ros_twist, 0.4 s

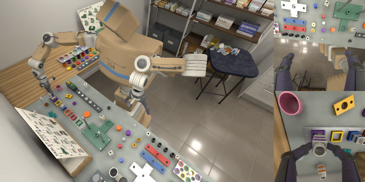R 382 -544 80, 15 10 -98, 17 98 13, 31, tips 0 -24 146, 0 24 146. L 288 243 395, 0 0 -100, 0 -100 0, 126, tips 0 75 146, 0 -74 147. Base. Camera 653 414 1081, -54 -26 -80, -48 87 4

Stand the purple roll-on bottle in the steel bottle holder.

right_twist: {linear: {x: -0.001, y: -0.003, z: -0.013}, angular: {x: 0.00, y: 0.00, z: 0.02}}
right_gripper: {position: 0.016}
right_thumb: {thumb_x: 0.000, thumb_y: 0.000, thumb_z: 0.000}
right_index: {index_x: 0.000, index_y: 0.000, index_z: 0.000}
left_twist: {linear: {x: 0.000, y: 0.000, z: 0.000}, angular: {x: 0.00, y: 0.00, z: 0.00}}
left_gripper: {position: 0.126}
left_thumb: {thumb_x: 0.000, thumb_y: 0.000, thumb_z: 0.000}
left_index: {index_x: 0.000, index_y: 0.000, index_z: 0.000}
cmd_vel: {linear: {x: 0.000, y: 0.000}, angular: {z: 0.000}}
